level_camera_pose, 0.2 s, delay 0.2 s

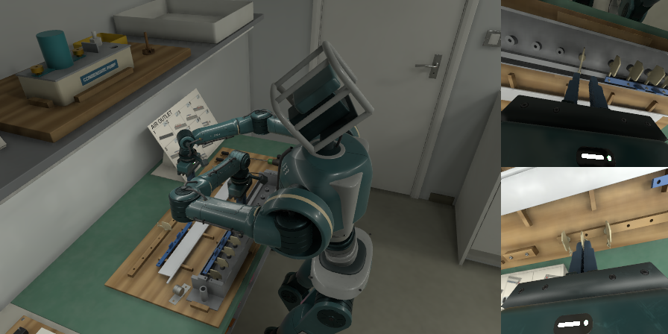R -266 912 1183, -1 100 1, -38 0 -93, 2. L -60 907 1027, 0 100 0, -38 0 -93, 19. Base. Camera 1828, -2 58 82, 100 3 0
R433728546499600501462500407002 L485727507500600500462500407019 B500500500

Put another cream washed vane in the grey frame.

R456724554499600500462500407000 L461726504500600500462500407019
